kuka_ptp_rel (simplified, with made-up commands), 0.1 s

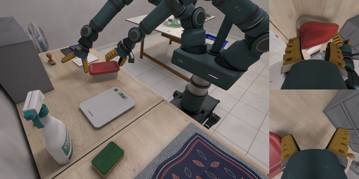R joints 15 53 -17 72 48 20 56, 734 -424 84, 62 5 -78, 66 -57 49, 85. L joints -50 68 -11 82 152 -7 143, 548 -321 104, 44 -44 -78, 82 -16 55, 63. Torso joints 150. Camera 929 263 502, -52 -55 -66, -75 66 4

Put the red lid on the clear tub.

R: PTP_REL {A1 0.80, A2 -0.25, A3 1.21, A4 0.53, A5 0.56, A6 -0.60, A7 -1.04}
R: GRIP(87.2)
L: PTP_REL {A1 -0.44, A2 0.26, A3 -0.58, A4 -0.04, A5 -0.05, A6 0.24, A7 0.15}
L: GRIP(60.0)
